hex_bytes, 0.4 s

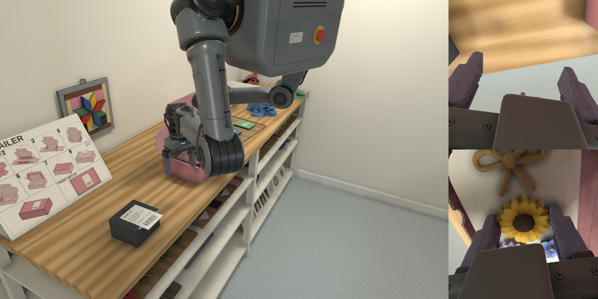R -77 650 1236, 0 100 0, -88 0 48, 62. L -140 594 962, 0 100 0, 77 0 64, 94. Base. Camera 1586, 2 47 88, 100 -3 0

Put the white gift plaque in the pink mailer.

7EC822B4D80080080071B80080080080080080000D800800800
